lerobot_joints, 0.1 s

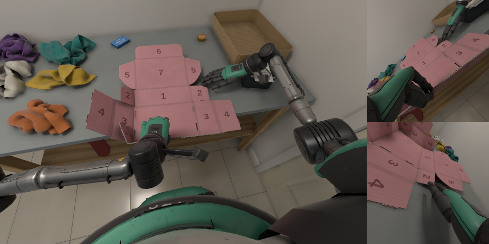R joints 35 33 -10 67 71 -82 -74, 544 -306 772, 2 3 -100, 37 93 4, 30, tips 55 104 74, 27 143 97, 4 153 102, -18 145 97, -40 123 85. L joints 48 33 -87 136 -1 -97 81, 326 -6 841, 14 -2 -99, -98 15 -14, 0, tips 16 -36 124, 22 -49 125, 5 -48 122, -13 -46 121, -28 -49 109. Torso joints 249. Base. Camera 122 -15 1285, 49 -12 -86, -20 -98 2
{"right_j1.pos": 35.5, "right_j2.pos": 32.9, "right_j3.pos": -10.4, "right_j4.pos": 67.4, "right_j5.pos": 71.0, "right_j6.pos": -82.1, "right_j7.pos": -73.5, "right_grip.pos": 31, "right_thumb_x.pos": 55.0, "right_thumb_y.pos": 103.8, "right_thumb_z.pos": 74.3, "right_index_x.pos": 26.7, "right_index_y.pos": 143.4, "right_index_z.pos": 96.5, "right_middle_x.pos": 4.4, "right_middle_y.pos": 153.2, "right_middle_z.pos": 101.9, "right_ring_x.pos": -17.8, "right_ring_y.pos": 145.2, "right_ring_z.pos": 97.3, "right_little_x.pos": -40.0, "right_little_y.pos": 123.0, "right_little_z.pos": 85.4, "left_j1.pos": 48.4, "left_j2.pos": 32.8, "left_j3.pos": -86.6, "left_j4.pos": 136.2, "left_j5.pos": -1.2, "left_j6.pos": -97.0, "left_j7.pos": 80.8, "left_grip.pos": 0, "left_thumb_x.pos": 15.9, "left_thumb_y.pos": -35.7, "left_thumb_z.pos": 123.8, "left_index_x.pos": 21.6, "left_index_y.pos": -48.7, "left_index_z.pos": 125.1, "left_middle_x.pos": 5.0, "left_middle_y.pos": -48.3, "left_middle_z.pos": 122.3, "left_ring_x.pos": -12.8, "left_ring_y.pos": -46.3, "left_ring_z.pos": 121.2, "left_little_x.pos": -28.0, "left_little_y.pos": -49.5, "left_little_z.pos": 109.4, "t1.pos": 249.1, "forward.pos": 0.0, "left.pos": 0.0, "turn_left.pos": 0.0}

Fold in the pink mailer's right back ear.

{"right_j1.pos": 35.2, "right_j2.pos": 32.8, "right_j3.pos": -10.1, "right_j4.pos": 67.4, "right_j5.pos": 71.1, "right_j6.pos": -81.8, "right_j7.pos": -73.6, "right_grip.pos": 31, "right_thumb_x.pos": 55.0, "right_thumb_y.pos": 103.7, "right_thumb_z.pos": 74.3, "right_index_x.pos": 26.5, "right_index_y.pos": 142.9, "right_index_z.pos": 96.8, "right_middle_x.pos": 4.7, "right_middle_y.pos": 153.8, "right_middle_z.pos": 101.5, "right_ring_x.pos": -17.5, "right_ring_y.pos": 144.9, "right_ring_z.pos": 97.6, "right_little_x.pos": -40.0, "right_little_y.pos": 122.9, "right_little_z.pos": 85.5, "left_j1.pos": 48.3, "left_j2.pos": 32.8, "left_j3.pos": -86.7, "left_j4.pos": 136.1, "left_j5.pos": -1.3, "left_j6.pos": -97.1, "left_j7.pos": 80.9, "left_grip.pos": 0, "left_thumb_x.pos": 18.0, "left_thumb_y.pos": -59.9, "left_thumb_z.pos": 113.3, "left_index_x.pos": 19.0, "left_index_y.pos": -32.2, "left_index_z.pos": 117.1, "left_middle_x.pos": 5.0, "left_middle_y.pos": -45.6, "left_middle_z.pos": 120.7, "left_ring_x.pos": -11.8, "left_ring_y.pos": -42.9, "left_ring_z.pos": 119.5, "left_little_x.pos": -27.8, "left_little_y.pos": -50.2, "left_little_z.pos": 109.4, "t1.pos": 249.1, "forward.pos": 0.0, "left.pos": 0.0, "turn_left.pos": 0.0}
